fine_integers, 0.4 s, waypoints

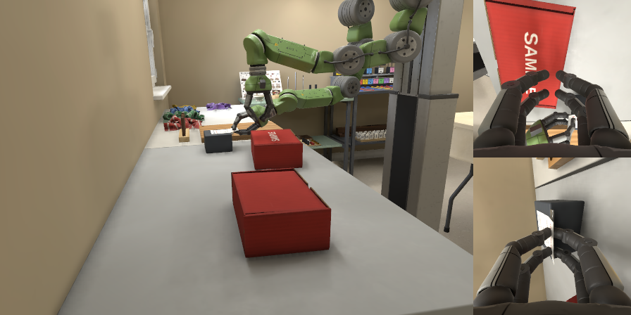R 636 -85 84, 91 4 -42, -42 -2 -91, 0, tips 19 -7 146, 18 5 146, -18 5 146, -18 -7 146. L 567 110 157, 0 0 -100, 100 0 0, 9, tips 18 13 147, 18 -12 146, -18 -12 146, -18 13 147. Base. Camera 757 1259 346, -8 -96 -28, -99 10 -4
63648,-8453,8352,-15477,14763,-9455,0,1867,-660,14566,1842,521,14575,-1842,513,14598,-1842,-652,14648,56732,10953,15695,-22178,-22172,-20,927,1817,1289,14674,1842,-1238,14629,-1842,-1235,14639,-1842,1291,14662,0,0,0

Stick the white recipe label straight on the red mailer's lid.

61697,-8575,14751,-15556,14713,-9383,0,1868,246,14115,1842,-887,13851,-1842,-962,13791,-1842,992,13762,56660,10936,15746,-22180,-22174,-29,972,1819,1345,14689,1842,-1264,14651,-1842,-1268,14651,-1842,1259,14666,-4,10,-1
